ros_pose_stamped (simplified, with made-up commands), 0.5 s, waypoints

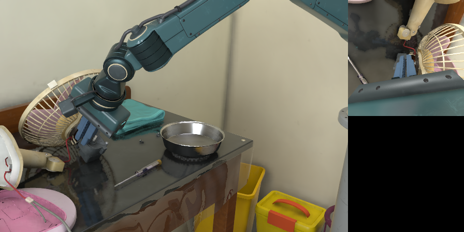R 648 37 71, 37 -44 -82, 75 -38 54, 6. Camera 537 856 426, -8 -93 -35, -100 7 4
pose: {position: {x: 0.6478, y: 0.0375, z: 0.0712}, orientation: {x: 0.827, y: 0.475, z: 0.055, w: 0.295}}
gripper: {position: 0.0057}

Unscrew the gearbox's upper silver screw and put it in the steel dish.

pose: {position: {x: 0.6502, y: 0.0343, z: 0.0736}, orientation: {x: 0.931, y: 0.208, z: 0.137, w: 0.267}}
gripper: {position: 0.0076}
